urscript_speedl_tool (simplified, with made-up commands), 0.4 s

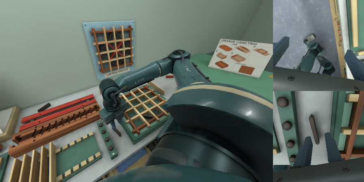R -95 426 289, 0 100 1, 68 -1 73, 26. L -463 346 -203, 0 100 0, -11 0 99, 110. Base. Head -50 38. Camera 493, 0 62 79, 100 0 0

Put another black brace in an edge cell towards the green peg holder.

right: speedl(in_tool([0.001, -0.005, 0.006, 0.00, 0.00, 0.02]), a=5)
right: rq_move(195)
left: speedl(in_tool([0.000, 0.000, 0.000, 0.00, 0.00, 0.00]), a=5)
left: rq_move(0)
set_base([0.000, 0.000, 0.000])
set_head([0.00, 0.00])
